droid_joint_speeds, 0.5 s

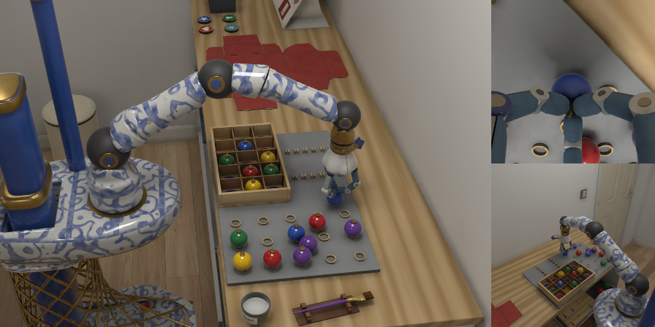R joints -3 51 -19 62 16 69 62, 649 -70 59, -1 0 -100, 21 -98 0, 7, tips 0 -13 132, 8 4 132, -10 6 132. Torso joints 499. Base. Camera 254 -1313 1191, 9 77 -63, 99 -12 0

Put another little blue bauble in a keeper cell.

[-0.14, -0.33, -0.10, 0.27, -0.02, 0.08, 0.01, 1.00, 0.000, 0.002, 0.001, 0.000, 0.000, 0.000, 0.001, -0.003, -0.001, 0.000, 0.000, 0.000, 0.000]
